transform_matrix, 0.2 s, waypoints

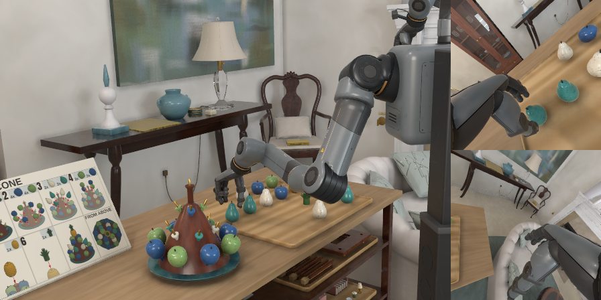R 544 -65 505, 0 0 -100, 100 0 0, 96, tips 17 -13 122, 29 106 123, 6 107 125, -18 107 121. L 372 561 76, 1 0 -100, -72 -69 -1, 55, tips 17 -11 124, 27 -83 125, 6 -82 125, -13 -40 66. Base. Camera -1316 632 645, 97 -3 -23, -4 -100 -4
right matrix: 0.000 1.000 -0.001 0.544 1.000 0.000 0.000 -0.065 0.000 -0.001 -1.000 0.505; gripper: 0.096; thumb: 0.017 -0.013 0.122; index: 0.029 0.106 0.123; middle: 0.006 0.107 0.125; ring: -0.018 0.107 0.121
left matrix: 0.694 -0.720 0.009 0.372 -0.720 -0.694 -0.001 0.561 0.007 -0.006 -1.000 0.076; gripper: 0.055; thumb: 0.017 -0.011 0.124; index: 0.027 -0.083 0.125; middle: 0.006 -0.082 0.125; ring: -0.013 -0.040 0.066
base: 0.000 0.000 0.000

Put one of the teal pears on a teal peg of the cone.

right matrix: 0.000 1.000 -0.001 0.545 1.000 0.000 0.000 -0.064 0.000 -0.001 -1.000 0.505
left matrix: 0.703 -0.711 0.000 0.372 -0.711 -0.703 0.001 0.561 0.000 -0.001 -1.000 0.046; gripper: 0.048; thumb: 0.017 -0.014 0.124; index: 0.027 -0.078 0.125; middle: 0.006 -0.078 0.125
